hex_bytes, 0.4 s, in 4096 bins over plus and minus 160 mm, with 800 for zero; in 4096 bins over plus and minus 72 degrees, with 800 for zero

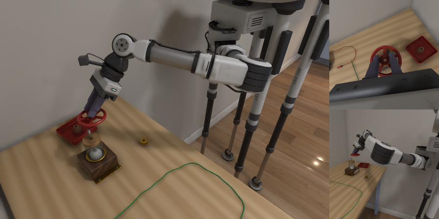R -236 421 531, -55 77 -33, -52 0 86, 27. Base. Camera 1502, -1 62 78, 100 2 0

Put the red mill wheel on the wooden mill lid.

85B7019128248047D4D8A800800800
